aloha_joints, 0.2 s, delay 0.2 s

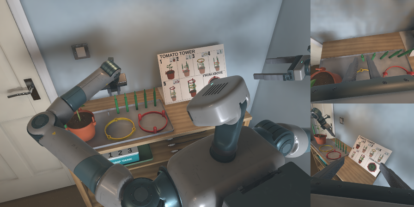R joints -12 63 85 134 -71 90 6, 355 -480 343, 86 34 -37, 39 -92 8, 128. L joints 96 31 -81 98 -111 82 56, 747 110 178, 54 -11 -83, -19 -98 0, 31. Torso joints 629. Base. Camera -229 316 881, 71 -32 -63, -44 -89 -5
[1.668, 0.543, -1.411, 1.714, -1.944, 1.435, 0.986, 0.24, -0.216, 1.098, 1.489, 2.346, -1.241, 1.579, 0.098, 1.00, 0.629, 0.000, 0.000, 0.000]

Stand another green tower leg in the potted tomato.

[1.623, 0.521, -1.435, 1.666, -1.998, 1.390, 0.978, 0.24, -0.216, 1.098, 1.488, 2.346, -1.242, 1.578, 0.097, 1.00, 0.629, 0.000, 0.000, 0.000]
